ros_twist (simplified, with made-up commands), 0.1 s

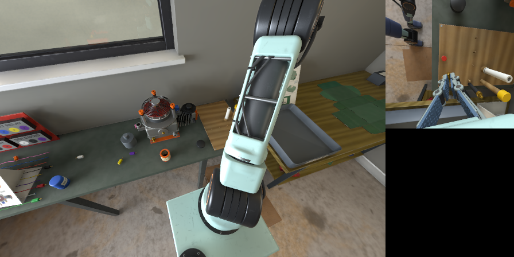R 355 -327 898, 16 3 -99, 95 28 16, 6. Base. Camera -10 111 1539, 57 -20 -79, -33 -94 0

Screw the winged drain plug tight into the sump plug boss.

twist: {linear: {x: 0.006, y: 0.000, z: 0.072}, angular: {x: -0.03, y: -0.70, z: 0.19}}
gripper: {position: 0.000}
cmd_vel: {linear: {x: 0.000, y: 0.000}, angular: {z: 0.00}}
